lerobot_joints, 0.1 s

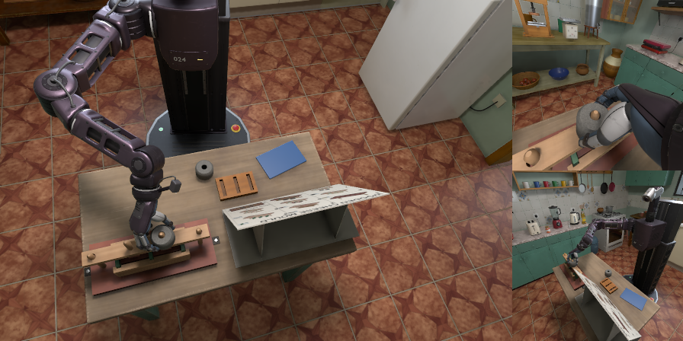R joints 94 29 -98 86 -129 66 -62, 658 -74 147, 30 39 -87, 77 -64 -2, 49, tips 13 4 105, 20 65 105, 5 65 105, -9 36 47, -18 35 43. Torso joints 514. Base. Camera 904 51 986, -45 13 -88, 9 99 11
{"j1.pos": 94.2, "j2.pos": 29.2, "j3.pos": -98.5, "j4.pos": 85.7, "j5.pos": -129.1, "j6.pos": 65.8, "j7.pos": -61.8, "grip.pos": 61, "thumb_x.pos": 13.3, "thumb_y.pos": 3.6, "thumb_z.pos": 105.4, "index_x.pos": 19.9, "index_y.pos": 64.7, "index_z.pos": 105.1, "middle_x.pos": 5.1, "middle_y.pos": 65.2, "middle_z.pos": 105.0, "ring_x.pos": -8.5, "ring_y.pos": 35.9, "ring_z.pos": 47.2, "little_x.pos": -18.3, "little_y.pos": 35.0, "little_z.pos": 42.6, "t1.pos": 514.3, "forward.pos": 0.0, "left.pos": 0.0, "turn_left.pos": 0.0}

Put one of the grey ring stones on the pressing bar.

{"j1.pos": 94.1, "j2.pos": 29.2, "j3.pos": -98.5, "j4.pos": 85.6, "j5.pos": -129.0, "j6.pos": 65.7, "j7.pos": -61.9, "grip.pos": 42, "thumb_x.pos": 13.3, "thumb_y.pos": 22.6, "thumb_z.pos": 104.4, "index_x.pos": 18.9, "index_y.pos": 55.7, "index_z.pos": 103.1, "middle_x.pos": 5.1, "middle_y.pos": 54.2, "middle_z.pos": 102.0, "ring_x.pos": -8.8, "ring_y.pos": 35.3, "ring_z.pos": 47.1, "little_x.pos": -18.0, "little_y.pos": 35.1, "little_z.pos": 42.5, "t1.pos": 514.2, "forward.pos": 0.0, "left.pos": 0.0, "turn_left.pos": 0.0}
